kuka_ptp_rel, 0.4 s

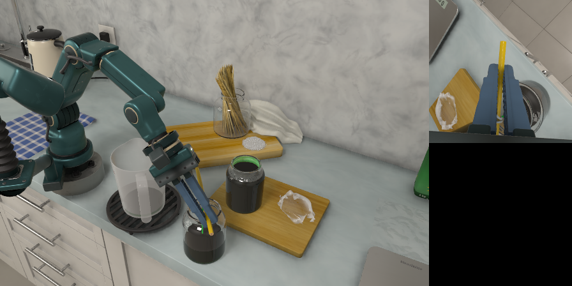R joints 47 31 82 2 28 -129, 290 -368 149, 43 -45 -78, -86 4 -50, 6. Camera 189 -869 657, 18 81 -55, 98 -21 1

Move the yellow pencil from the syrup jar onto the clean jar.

PTP_REL {A1 0.00, A2 1.88, A3 2.07, A4 0.39, A5 -3.94, A6 -0.42}
GRIP(0.0)
